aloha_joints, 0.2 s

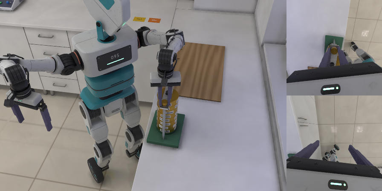R joints 158 60 -135 71 -67 115 -124, 398 -501 353, 0 0 -100, -79 -62 0, 128. L joints 114 6 -89 51 107 -108 -162, 536 51 291, 0 0 -100, -50 -87 0, 27. Torso joints 392. Base. Camera 1349 -536 1265, -63 37 -68, 52 85 -3
[1.992, 0.098, -1.550, 0.892, 1.871, -1.877, -2.820, 0.21, 2.750, 1.039, -2.363, 1.247, -1.171, 2.003, -2.165, 1.00, 0.392, 0.000, 0.000, 0.000]

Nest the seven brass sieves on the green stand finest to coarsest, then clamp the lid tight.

[1.992, 0.098, -1.550, 0.893, 1.871, -1.877, -2.819, 0.33, 2.750, 1.039, -2.363, 1.247, -1.171, 2.003, -2.165, 1.00, 0.392, 0.000, 0.000, 0.000]
